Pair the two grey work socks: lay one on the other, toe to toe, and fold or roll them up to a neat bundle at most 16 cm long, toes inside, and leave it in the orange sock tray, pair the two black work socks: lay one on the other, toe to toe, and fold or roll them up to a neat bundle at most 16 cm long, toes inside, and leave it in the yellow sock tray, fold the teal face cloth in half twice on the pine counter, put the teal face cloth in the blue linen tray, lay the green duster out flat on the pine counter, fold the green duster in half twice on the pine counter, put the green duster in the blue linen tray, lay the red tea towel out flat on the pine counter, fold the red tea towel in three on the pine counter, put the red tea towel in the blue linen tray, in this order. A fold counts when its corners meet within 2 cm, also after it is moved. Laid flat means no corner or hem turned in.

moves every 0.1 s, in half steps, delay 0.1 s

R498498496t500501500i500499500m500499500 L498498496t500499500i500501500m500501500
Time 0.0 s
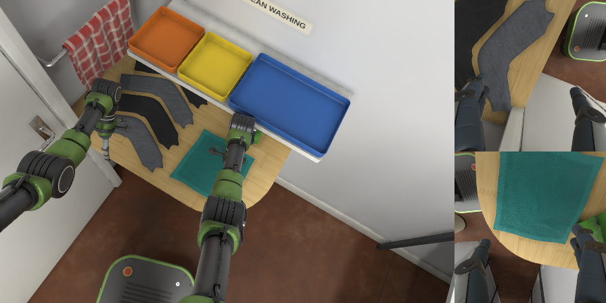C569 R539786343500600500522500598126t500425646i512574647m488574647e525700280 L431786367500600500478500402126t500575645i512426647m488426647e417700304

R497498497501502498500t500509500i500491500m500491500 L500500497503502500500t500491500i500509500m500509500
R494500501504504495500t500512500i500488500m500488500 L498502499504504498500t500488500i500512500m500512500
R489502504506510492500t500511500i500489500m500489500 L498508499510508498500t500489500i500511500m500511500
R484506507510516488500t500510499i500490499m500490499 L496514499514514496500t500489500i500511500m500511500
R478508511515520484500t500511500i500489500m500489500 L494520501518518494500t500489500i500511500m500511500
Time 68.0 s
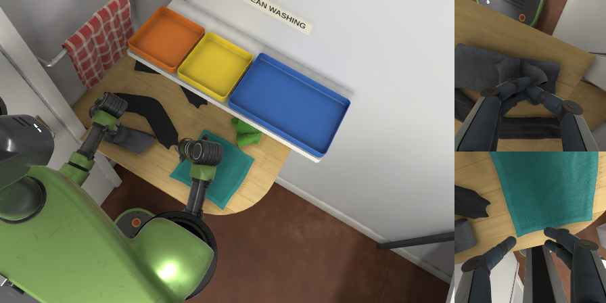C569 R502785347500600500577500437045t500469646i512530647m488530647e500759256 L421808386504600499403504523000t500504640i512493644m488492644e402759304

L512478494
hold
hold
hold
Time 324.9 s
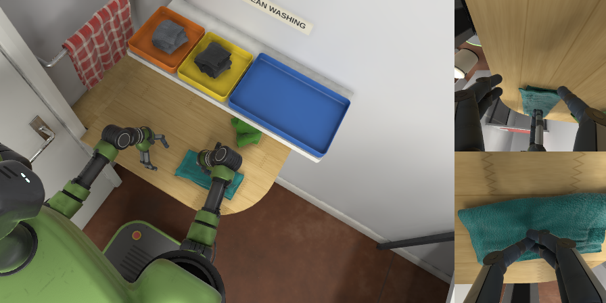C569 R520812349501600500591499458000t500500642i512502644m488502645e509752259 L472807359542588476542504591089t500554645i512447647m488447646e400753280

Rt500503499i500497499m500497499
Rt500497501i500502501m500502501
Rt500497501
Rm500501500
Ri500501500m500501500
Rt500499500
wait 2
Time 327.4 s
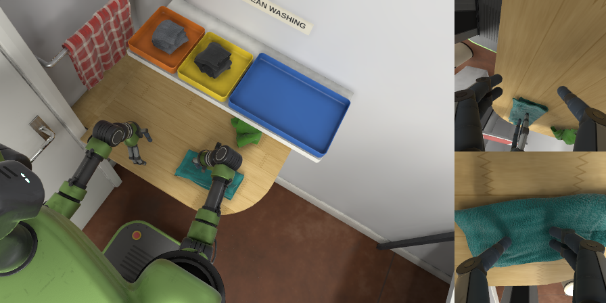C569 R520814349501600499591499459061t500460646i512538647m488539647e510751260 L457806364534592482519512597089t500554645i512447647m488447646e400752278

L485496503499494504500
R498502499 L490498502499496504500
R498502499
R500502500
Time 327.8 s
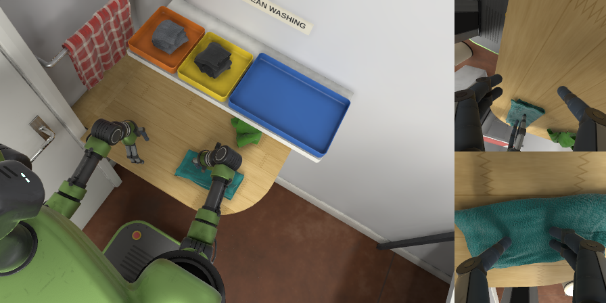C569 R520815349501600499591499459061t500460646i512538647m488539647e510751260 L455806365532593482515514598089t500554645i512447647m488447646e400753278

R500504500
R501506498
R500510497
R500510497 L500498497
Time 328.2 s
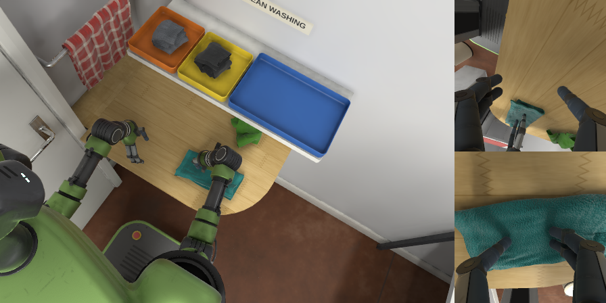C569 R520816349501600499591499459061t500460646i512538647m488539647e510751260 L455806365532593482515514598089t500554645i512447647m488447646e400753278

R498510499
R498508499
hold
hold
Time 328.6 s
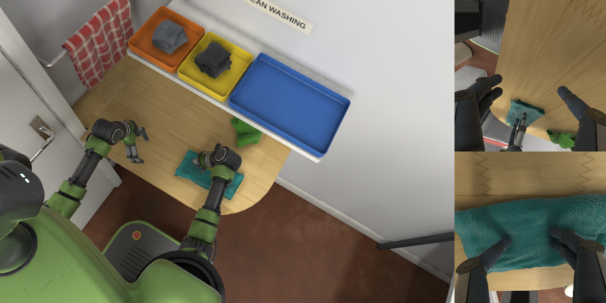C569 R520817349501600499591499459061t500461646i512539647m488539647e510751260 L455806365532593482515514598089t500554645i512447647m488447646e400753278

Rt500501500i500499500m500499500
R500504497t500501499
Rm500499499
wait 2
Rt500504500i500497499m500497500
Rt500512499i500491499m500491500
Rt500519497i500486498m500486499
Rt500518496i500485498m500485498
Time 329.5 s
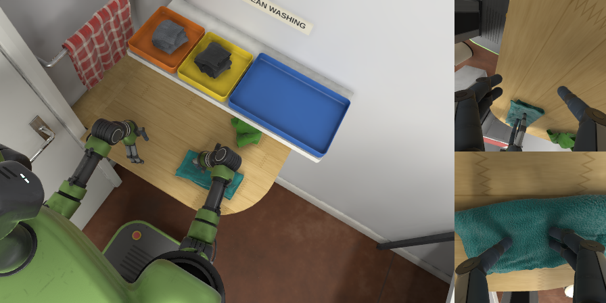C569 R520817349501600499591499459055t500464645i512536646m488536646e510751260 L455806365532593482515514598089t500554645i512447647m488447646e400753278

Rt500512497i500488498m500488498
R500502497t500504500i500493499m500493499
Rt500500502i500498501m500498501
Rt500494503i500504502m500504502
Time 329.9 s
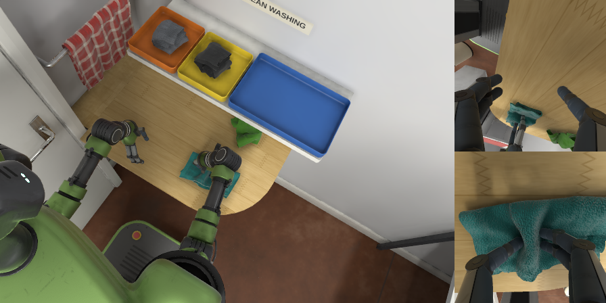C569 R520817349501600499591498459023t500481642i512521644m488521644e510751260 L455806365532593482515514598089t500554645i512447647m488447646e400753278

Rt500489503i500508502m500508502
Rt500488503i500509502m500509502
Rt500489502i500509501m500509501
Rt500491501i500508501m500508501
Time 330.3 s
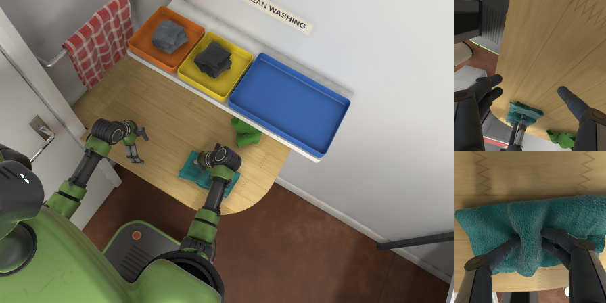C569 R520817349501600499591499459036t500473645i512526646m488526646e510751260 L455806365532593482515514598089t500554645i512447647m488447646e400753278

Rt500492501
Ri500505501m500505501
Rt500503500i500498500m500498500
Rt500513497i500491498m500491498
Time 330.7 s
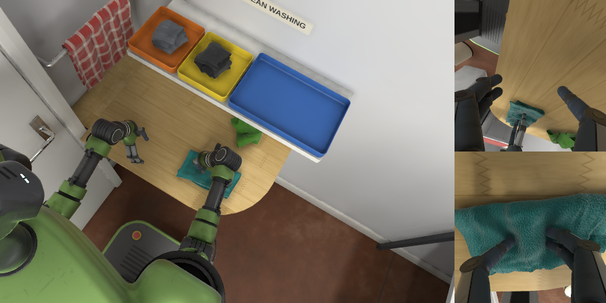C569 R520817349501600499591499459049t500466646i512533647m488533647e510751260 L455806365532593482515514598089t500554645i512447647m488447646e400753278

Rt500522493i500483496m500483496
Rt500525491i500481495m500480495
Rt500517494i500485496m500485496
Rt500505500i500493499m500493499
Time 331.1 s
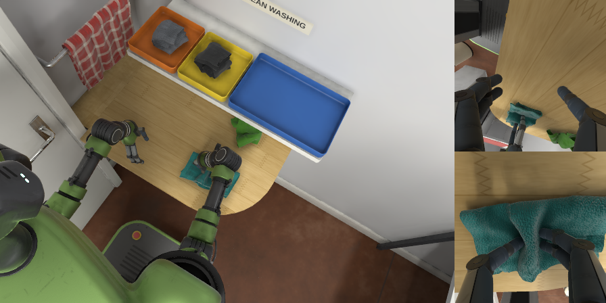C569 R520818349501600499591499459010t500489639i512516643m488516643e510751260 L455806365532593482515514598089t500554645i512447647m488447646e400753278

Rt500499503i500498501m500498501
Rt500493504i500503502m500504502
Rt500487505i500508503m500509503
Rt500486505i500510503m500510503
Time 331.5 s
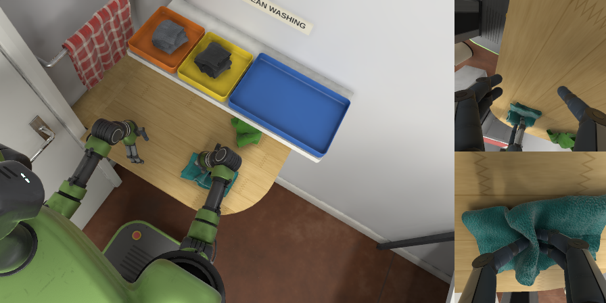C569 R520817349501600499591499459011t500487642i512515644m488515644e510751260 L455806365532593482515514598089t500554645i512447647m488447646e400753278

Rt500487504i500510503m500510503
Rt500490502i500508502m500508502
Rt500492502i500506502m500507502
Rt500494501m500505501
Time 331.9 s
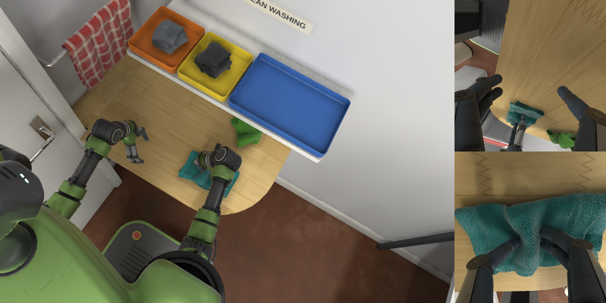C569 R520817349501600499591499459032t500475645i512524646m488524646e510751260 L455806365532593482515514598089t500554645i512447647m488447646e400753278

Rt500503499i500498499m500498499
Rt500513496i500490497m500490497
Rt500521492i500484495m500484495
Rt500523490i500482494m500482494
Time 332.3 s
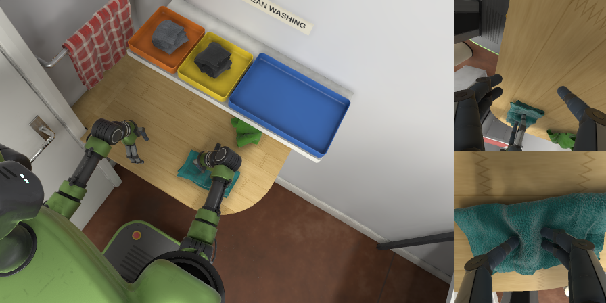C569 R520817349501600499591499459024t500479644i512521645m488521645e510751260 L455806365532593482515514598089t500554645i512447647m488447646e400753278

Rt500520491i500483494m500483494
Rt500510497i500490497m500490497
Rt500507499i500491498m500492498
Rt500506499i500492498m500493499
Rt500511496i500488496m500489497
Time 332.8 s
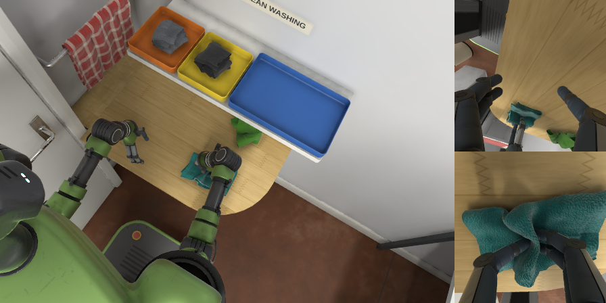C569 R520817349501600499591498459002t500492640i512512644m488511644e510751260 L455806365532593482515514598089t500554645i512447647m488447646e400753278

Rt500510496
Rt500517492i500483493m500484493
Rt500519490i500482492m500482492
Ri500481492m500482492
hold
Rt500519489
Ri500481491m500481491
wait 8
R498496499
R498490499
R498480499
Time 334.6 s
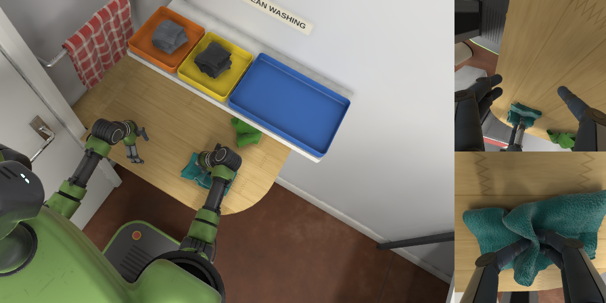C569 R520817349501600499591498459001t500493641i512511645m488510644e510751260 L455806365532593482515514598089t500554645i512447647m488447646e400753278

R498468499
R500458497t500520489i500481491
R500452497
R498448496
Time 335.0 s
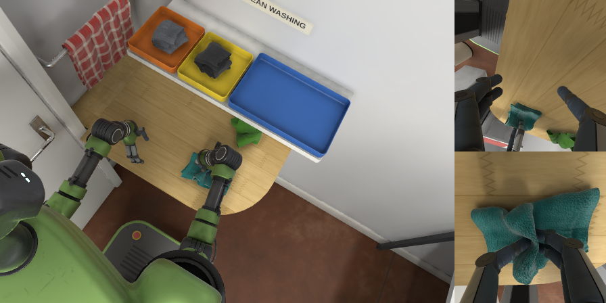C569 R520812349501600499591499459000t500493641i512510645m488509644e510752260 L455806365532593482515514598089t500554645i512447647m488447646e400753278

R498448496500502500500
R494446495503502500500
R492444494503504500500
R488442493
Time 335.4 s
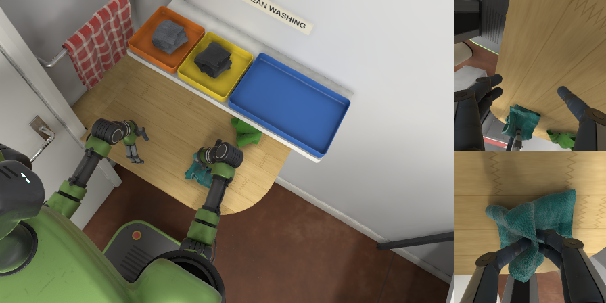C569 R520804349501600500591499459000t500493641i512510645m488509644e509752259 L455806365532593482515514598089t500554645i512447647m488447646e400753278

R486440491504504498500
R482444490
R478448490506504499500
R476454488
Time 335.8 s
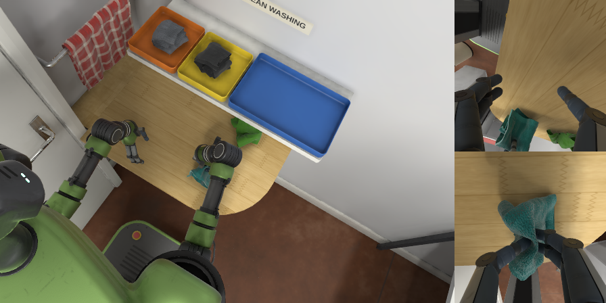C569 R517795348502600502590499457000t500493641i512510645m488509644e508752257 L455806365532593482515514598089t500554645i512447647m488447646e400753278

R474460487504504501500
R473468489504504498500
R471476492
R466482491503504500500
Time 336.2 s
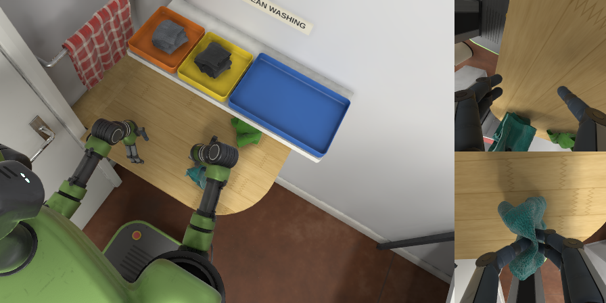C569 R513789346503600504589499455000t500493641i512510645m488509644e507753254 L455806365532593482515514598089t500554645i512447647m488447646e400753278

R462484493503504500500
R455486492503504500500
R451486494
R447488493503504500500
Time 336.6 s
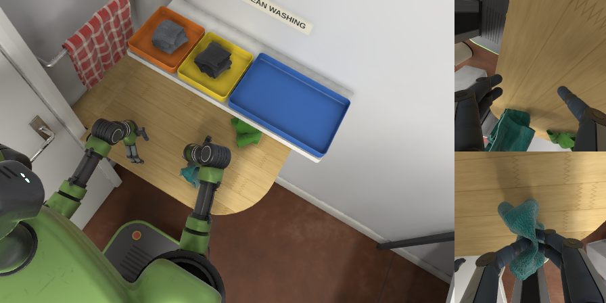C569 R507787345503600506588500453000t500493641i512510645m488509644e505753252 L455806365532593482515514598089t500554645i512447647m488447646e400753278

R444490493503504500500
R444492496503504500500
R448494497
R457496496503502500500
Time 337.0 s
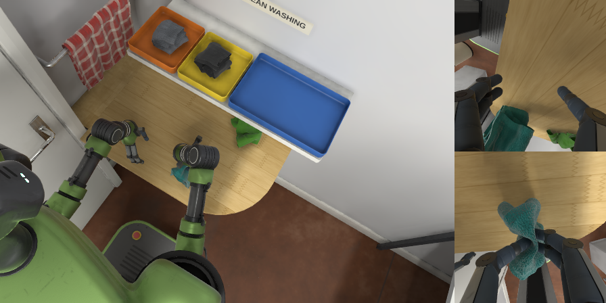C569 R498786345504600506587500451000t500493641i512510645m488509644e504753250 L455806365532593482515514598089t500554645i512447647m488447646e400753278

R467498496
R478498495
hold
hold
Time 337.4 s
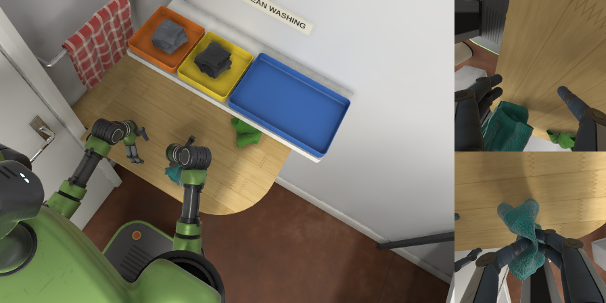C569 R494786344504600507587500451000t500493641i512510645m488509644e504754249 L455806365532593482515514598089t500554645i512447647m488447646e400753278

hold
hold
hold
hold
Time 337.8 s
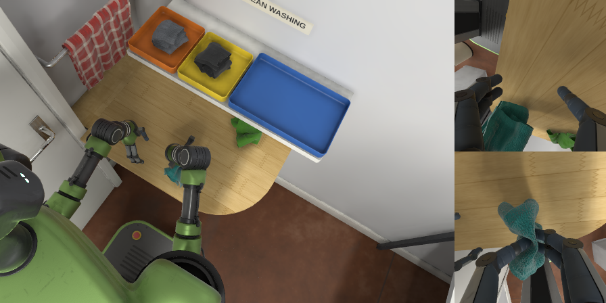C569 R494786344504600507587500451000t500493641i512510645m488509644e504754248 L455806365532593482515514598089t500554645i512447647m488447646e400753278

hold
hold
hold
hold
